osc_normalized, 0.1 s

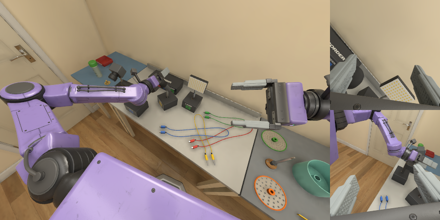R 373 -78 468, -12 95 -29, 89 23 40, 94. L 591 251 320, 99 -10 -13, 1 -76 65, 94. Base. Camera 119 28 710, 54 22 -81, 38 -92 0

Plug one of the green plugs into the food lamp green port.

[0.000, 0.000, 0.000, 0.000, 0.000, 0.000, -1.00, 0.000, 0.000, 0.000, 0.000, 0.000, 0.000, -1.00, 0.064, 0.001, 0.066]
